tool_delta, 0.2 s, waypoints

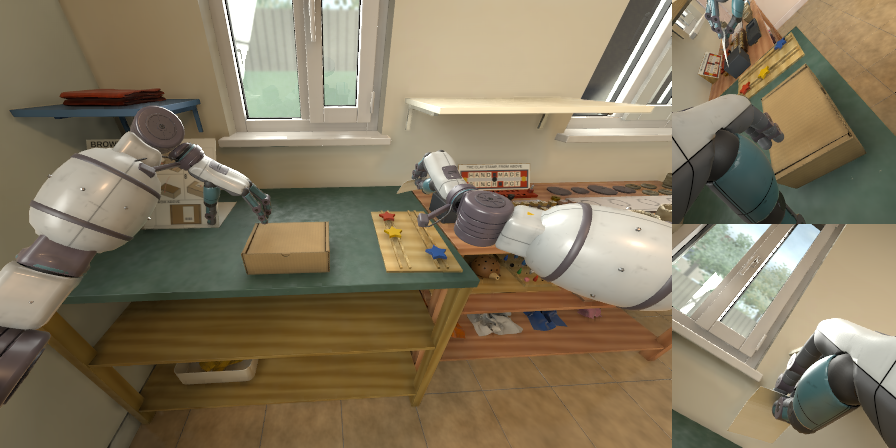R 237 245 626, -6 52 85, -5 -86 52, 0, tips 21 48 153, 30 63 155, 6 67 154. L -263 323 537, -6 99 15, -99 -3 -15, 116, tips 22 10 153, 30 -126 154, 6 -126 154. Base. Head -3 33. Camera 444, 0 54 84, 100 0 0

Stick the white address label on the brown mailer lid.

R611483475498499501501t501510497i500493498m500497499 L500500500500500500501t500500500i500499500m500500500 B499500500 E500501
